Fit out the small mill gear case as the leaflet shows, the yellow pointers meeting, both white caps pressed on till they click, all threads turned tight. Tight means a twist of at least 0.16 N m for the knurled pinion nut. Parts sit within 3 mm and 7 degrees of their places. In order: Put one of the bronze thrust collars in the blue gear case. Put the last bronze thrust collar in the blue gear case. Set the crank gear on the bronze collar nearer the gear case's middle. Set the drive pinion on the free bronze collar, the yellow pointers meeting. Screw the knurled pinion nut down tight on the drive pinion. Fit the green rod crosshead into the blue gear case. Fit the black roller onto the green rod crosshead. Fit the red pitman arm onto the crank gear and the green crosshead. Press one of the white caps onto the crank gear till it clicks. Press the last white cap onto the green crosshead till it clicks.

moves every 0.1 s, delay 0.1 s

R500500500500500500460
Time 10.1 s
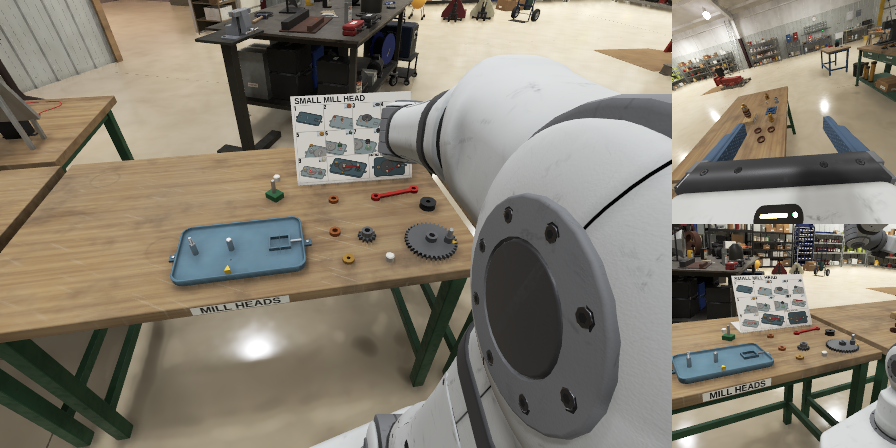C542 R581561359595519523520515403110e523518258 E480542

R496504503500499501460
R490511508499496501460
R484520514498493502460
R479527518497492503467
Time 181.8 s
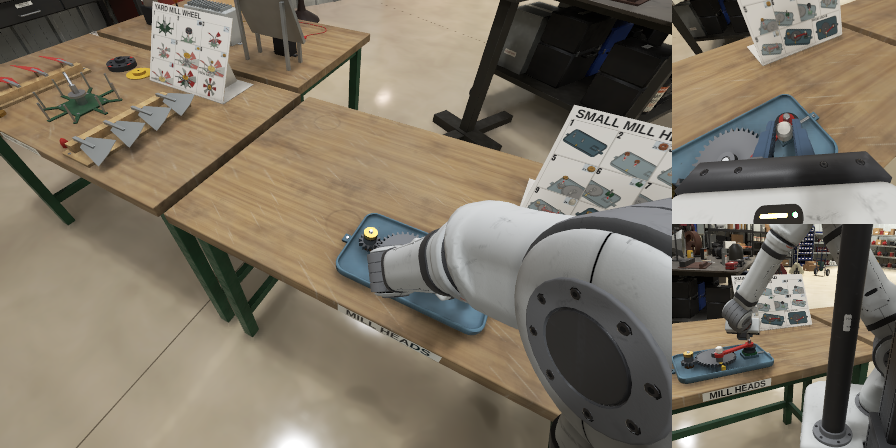C549 R564638338572557541549500413023e534531259 E565549

R500500500
hold
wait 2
R506501504
R513503507
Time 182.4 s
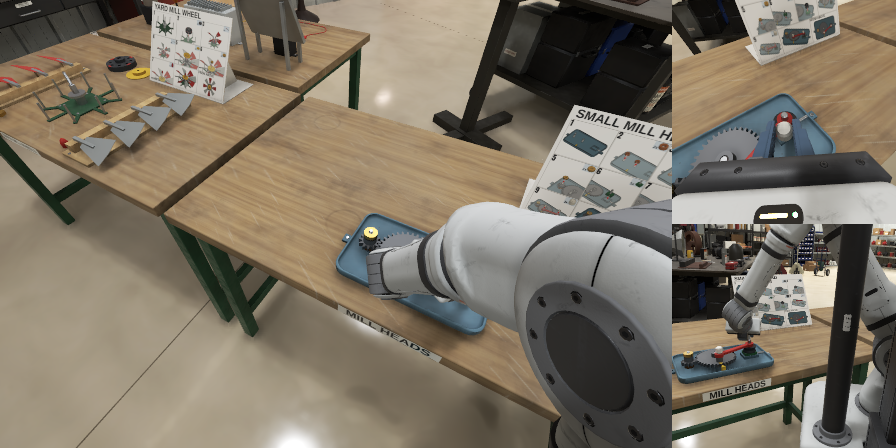C549 R564638337572557540549500413023e534530259 E565549

R519503511
R521503512
R518504511
R514507508
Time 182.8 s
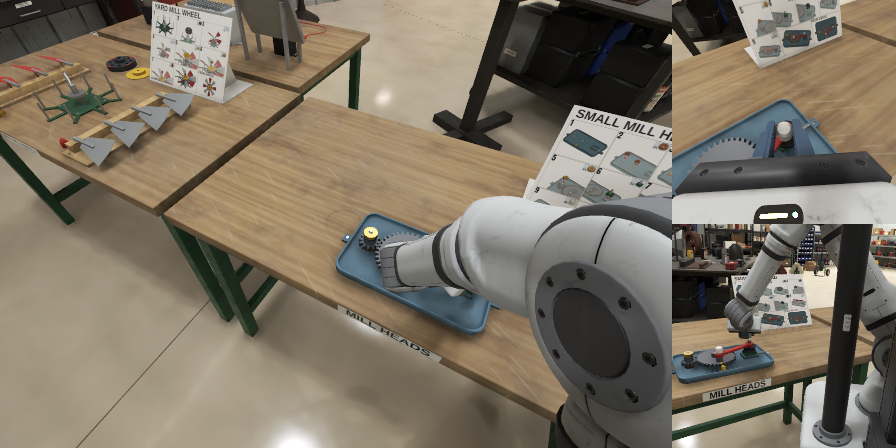C549 R571639341572557540549500413023e537532262 E565549

R508507504
R503508501
R500507500500500501500
R500506500
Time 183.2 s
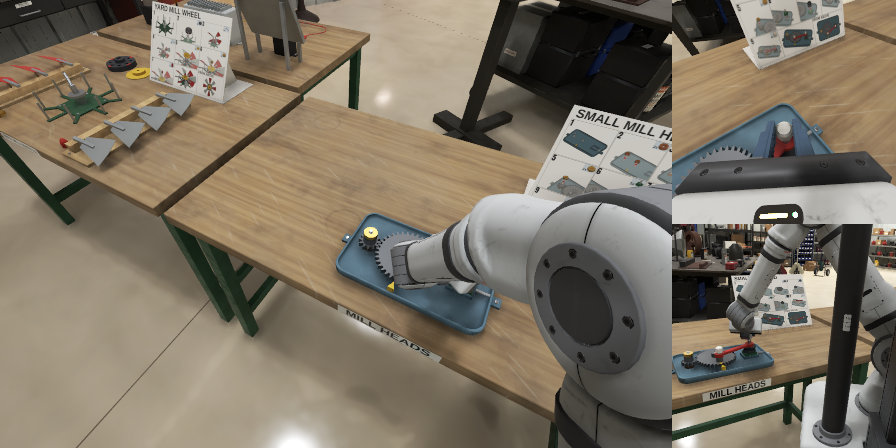C549 R575642343572557540549500413023e539534265 E565549

R500505500
R500506500
R500506500
R500505500
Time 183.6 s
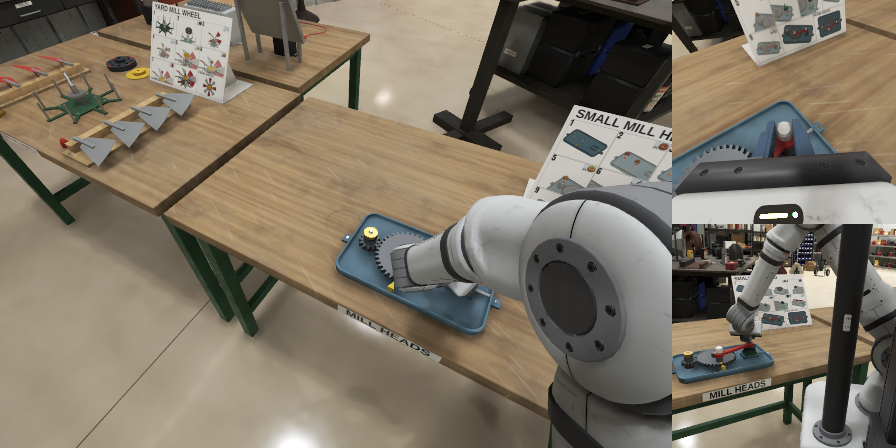C549 R575645343571557540549500413023e539535266 E565549

R500505500499500500500
R500506500
R501509500499500501500
R501512500498500502500
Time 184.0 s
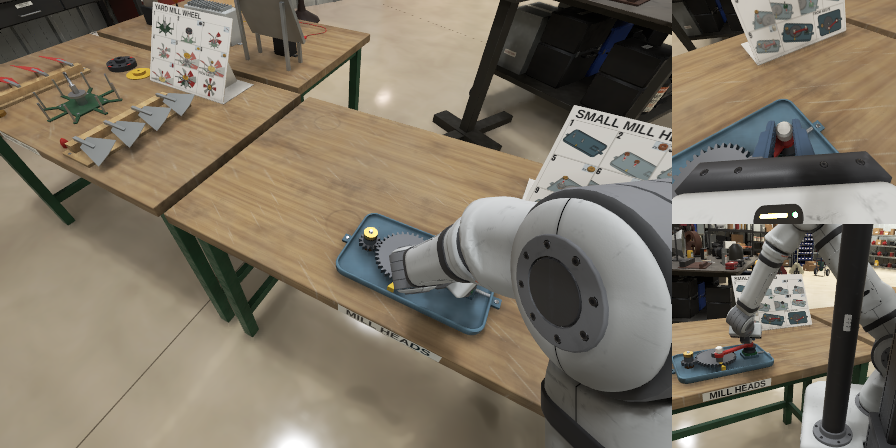C549 R575646344572557540549500413023e538536268 E565549

R502514500497500503500
R502515500
hold
hold
